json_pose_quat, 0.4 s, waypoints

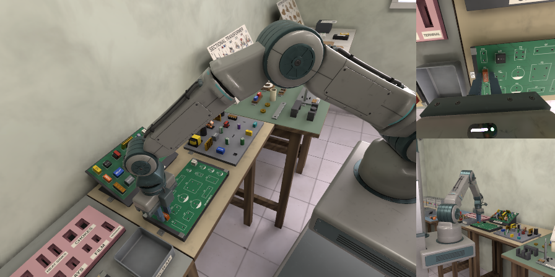R 479 458 842, 0 0 -100, 21 -98 0, 17. Base. Camera 99 608 1398, 57 -53 -63, -73 -68 -9
{"arm": {"position": [0.479, 0.458, 0.842], "rotation": [0.000, 0.994, 0.108, 0.002], "gripper": 0.017}, "base": [0.000, 0.000, 0.000]}

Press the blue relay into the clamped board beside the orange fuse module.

{"arm": {"position": [0.480, 0.454, 0.876]}}
